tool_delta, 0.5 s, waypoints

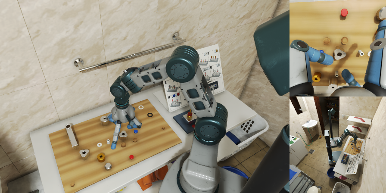R -86 836 699, 1 100 0, -95 0 31, 33, tips 0 -26 127, 124 0 138, 0 26 128, -124 0 138. Base. Camera 916, 1 67 74, 100 -2 0

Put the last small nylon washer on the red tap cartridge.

R581598527500500501500t500500500i500500500m500500500r500500500 B500500500
